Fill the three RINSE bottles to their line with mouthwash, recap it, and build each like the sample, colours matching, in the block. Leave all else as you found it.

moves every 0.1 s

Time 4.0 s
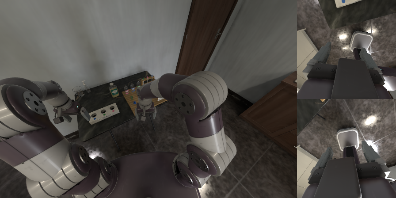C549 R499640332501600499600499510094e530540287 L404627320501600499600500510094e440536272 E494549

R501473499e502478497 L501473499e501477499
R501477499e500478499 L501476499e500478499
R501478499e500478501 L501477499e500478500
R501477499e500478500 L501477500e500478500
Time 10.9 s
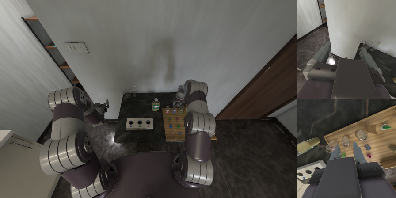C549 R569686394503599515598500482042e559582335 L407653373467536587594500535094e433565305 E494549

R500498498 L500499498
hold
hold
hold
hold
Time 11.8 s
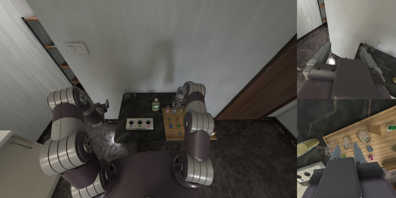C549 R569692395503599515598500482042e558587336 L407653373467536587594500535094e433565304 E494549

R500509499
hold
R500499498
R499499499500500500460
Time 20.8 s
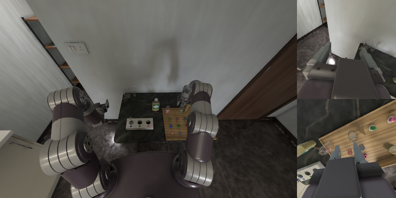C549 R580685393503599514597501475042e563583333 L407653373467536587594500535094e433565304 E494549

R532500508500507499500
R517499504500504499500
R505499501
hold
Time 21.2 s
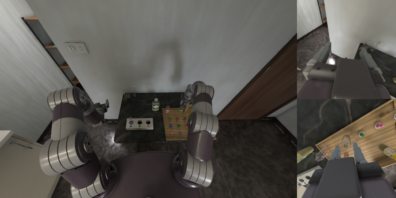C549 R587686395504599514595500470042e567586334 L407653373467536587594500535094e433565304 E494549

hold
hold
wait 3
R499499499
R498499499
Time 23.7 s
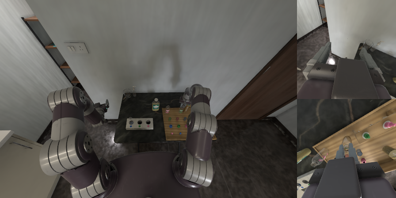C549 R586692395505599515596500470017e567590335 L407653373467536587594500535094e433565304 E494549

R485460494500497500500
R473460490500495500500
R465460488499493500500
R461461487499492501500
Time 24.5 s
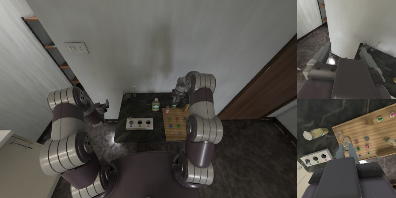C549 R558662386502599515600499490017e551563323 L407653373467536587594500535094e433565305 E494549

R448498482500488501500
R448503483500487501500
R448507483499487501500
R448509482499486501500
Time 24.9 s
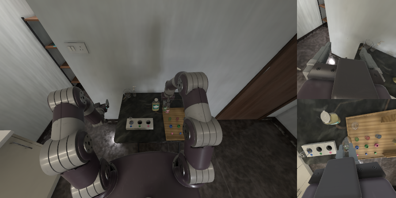C549 R536664379499599515600500508017e541560320 L407653373467536587594500535094e433565305 E494549

R448509482500486501500
R447509482500486501500
R447509482500486501500e472502499 Le500500499
R448510481500486501500
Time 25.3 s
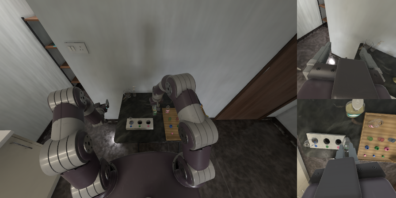C549 R514668372496599514596500529017e530561318 L407653373467536587594500535094e433566304 E494549

R448509482500487501500
R448510482500487501500
R449510482500486501500
R453512483500487501500
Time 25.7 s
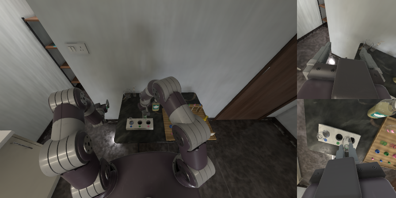C549 R492673365493599513588500547017e517565316 L407654373467536587594500535094e433566304 E494549

R469518489500492501500
R486523494500496501500
R496516498
R500505499
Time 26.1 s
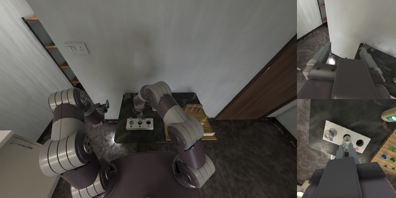C549 R483681362492599512584500554017e512571317 L407654373467536587594500535094e434566304 E494549

hold
hold
hold
hold
hold
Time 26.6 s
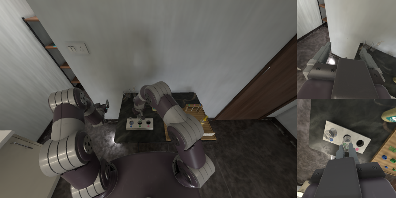C549 R483681362492599513584500554017e512571317 L407654373467536587594500535094e433566304 E494549

hold
hold
R502499499
hold
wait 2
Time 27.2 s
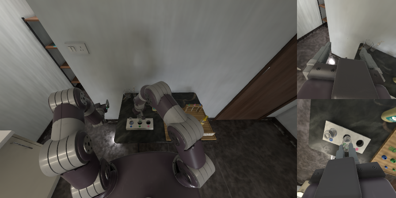C549 R483681362492599513584500554017e512571317 L407654373467536587594500535094e433566304 E494549

R501506498
R502512498501500501500
R501514498
R501513499
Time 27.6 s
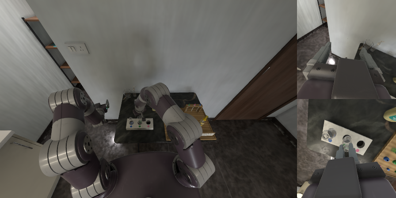C549 R483686362491599513584501554017e511573319 L407654373467536587594500535094e433566304 E494549

R501513499
R501514499
R501514499
R501514499
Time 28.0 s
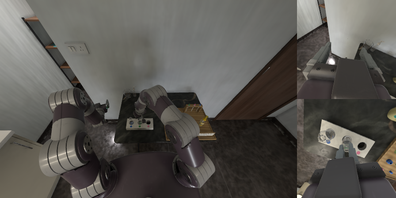C549 R483693362491599513584501554017e510578321 L407654373467536587594500535094e433566304 E494549

R501508499
hold
hold
hold
R502502499500500500525
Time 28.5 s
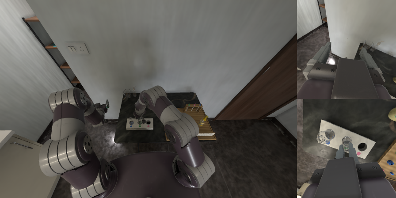C549 R483694362491599514584500554017e509579321 L407654373467536587594500535094e433566305 E494549

hold
R501501499
hold
R501491499
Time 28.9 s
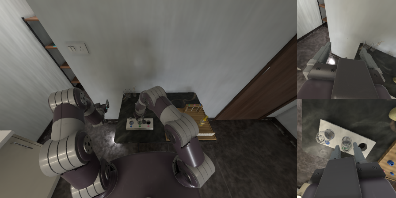C549 R483695362491599514584500554042e509580321 L407654373467536587594500535094e433566304 E494549

R503478500
R512474504500503500500
R528482512500507500500
R541491519500510499500
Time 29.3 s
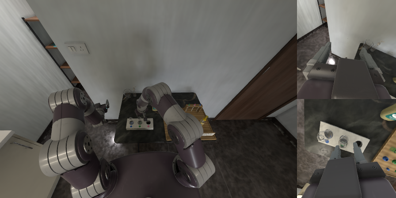C549 R489686364491599514587500550042e514573321 L407653373467536587594500535094e434566305 E494549

R547497522500512499500
R549499522500513499500
R550500522500513499500
R550500522500513499500
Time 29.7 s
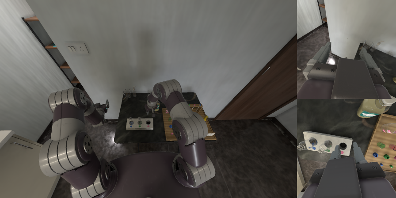C549 R509686374495599515594500533042e525573325 L407654373467536587594500535094e433566304 E494549

R549500522500513500500
R550500522500512500500
R550500523500512499500
R550500523500513499500
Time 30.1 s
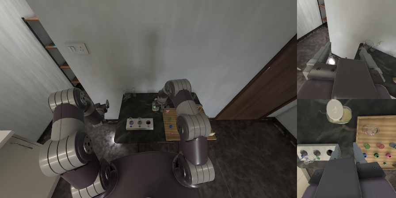C549 R530686384497599515599500515042e537576330 L407653373467536587594500535094e433566304 E494549

R550500522500513499500
R545500520500512499500
R537500516501510500500
R525499510501506500500
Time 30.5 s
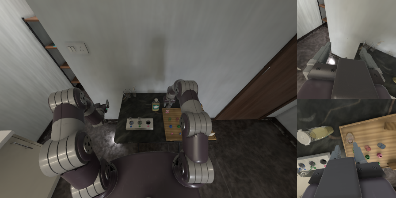C549 R549686392500599515600501498042e547581334 L407653373467536587594500535094e433566304 E494549

R512499505
R503499500500501499500
R500499499
hold
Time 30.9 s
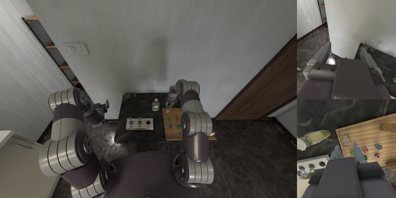C549 R552686393501599515600500495042e549582335 L407653373467536587594500535094e433566304 E494549

hold
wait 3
R499499499
hold
hold
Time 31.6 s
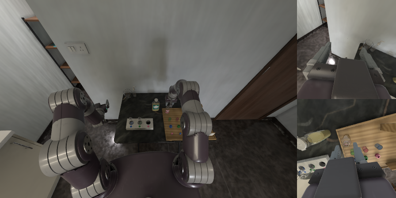C549 R551686394501599515600500495042e549582335 L407653373467536587594500535094e433566304 E494549

hold
R499508501
R498516503500499500500
R498519502
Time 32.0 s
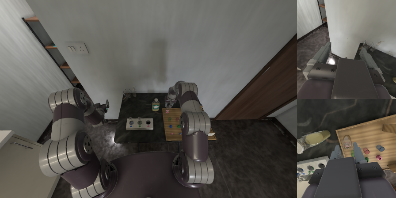C549 R551690394501599515600500496042e549585336 L407653373467536587594500535094e433566304 E494549

R499516500
R500509498
R500502499
hold
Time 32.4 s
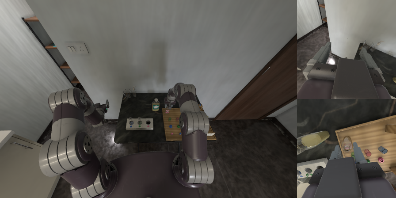C549 R551695395501599515600500496042e548589337 L407653373467536587594500535094e433566304 E494549

R500499499501500500460
R500499499500500500460
R500499499500500500467
hold
hold
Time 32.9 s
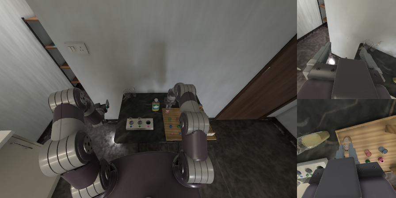C549 R551695395501599515600500496017e548588337 L407653373467536587594500535094e433566304 E494549

hold
R499484498
R496471496500499500500
R483471487500495500500
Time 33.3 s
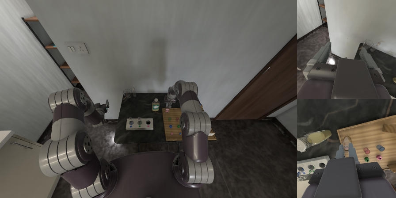C549 R549687393501599516600500498017e548583335 L407653373467536587594500535094e433566304 E494549

R469479478500492500500
R461484472499490500500
R457488470499488500500
R455490469499487500500
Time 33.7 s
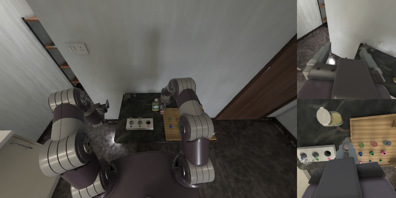C549 R532681382499599516599499514017e539573329 L407654373467536587594500535094e433566304 E494549

R455490468499488501500
R455490468499488501500
R455490468500488501500
R456491469500488501500
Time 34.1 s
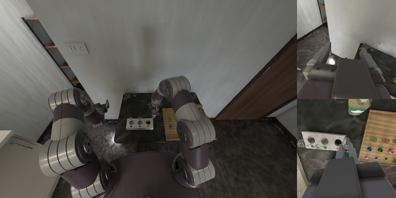C549 R513677369496599516595499531017e529566321 L407654373467536587594500535094e433566304 E494549

R460495471499488501500
R473507481499492500500
R488518491
R497515496500499501500
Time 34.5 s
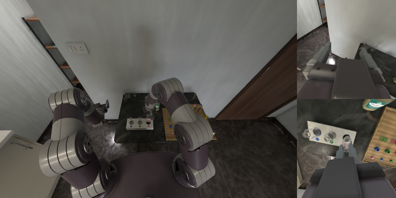C549 R503680363495599514592499540017e522566318 L407654373467536587594500535094e434566305 E494549

hold
R501499499
hold
hold
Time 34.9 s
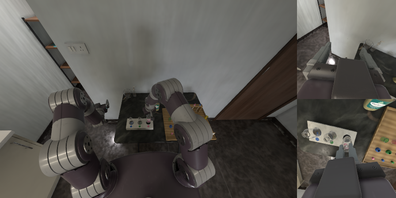C549 R503682362494599514592500540017e522567319 L407653373467536587594500535094e433566304 E494549

hold
hold
hold
R500505499499500500500
R499511499
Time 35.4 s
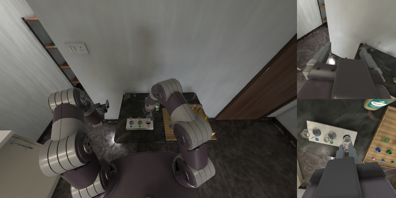C549 R503683362494599514592500540017e522568319 L407653373467536587594500535094e433566304 E494549

R500513499499500501500
R501513499
R501513499
R501514498
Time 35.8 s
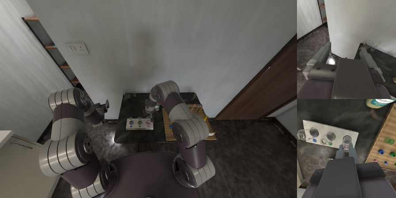C549 R503689362493599513592501540017e521573322 L407654373467536587594500535094e433566304 E494549

R500515498
R500514499
R501508499
R501502499
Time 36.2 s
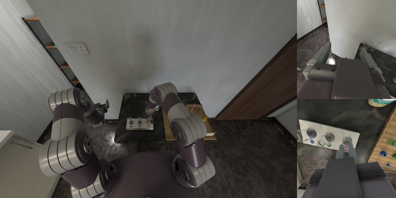C549 R502694362493599513592501540017e520576324 L407654373467536587594500535094e433566305 E494549

hold
hold
R501502499500500500525
hold
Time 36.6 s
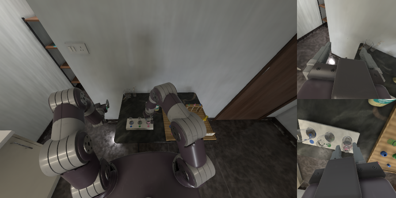C549 R502694362493599513592501540038e520577324 L407654373467536587594500535094e433566305 E494549

hold
hold
R501496499 L503499499
R502484499500501500500 L516502502500501500500
